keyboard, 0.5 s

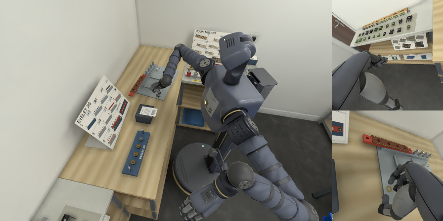R -58 887 922, 0 100 -1, -60 0 80, 15, tips 18 26 107, 17 68 108, 6 43 74, -10 40 66, -22 39 59. L 125 674 142, 0 100 0, 91 0 42, 96, tips 15 12 123, 21 -106 124, 4 -106 125, -13 -107 122, -28 -104 102. Base. Camera 990, 2 76 65, 100 -2 0

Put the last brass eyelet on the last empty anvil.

R> d33 w116 e18 x1
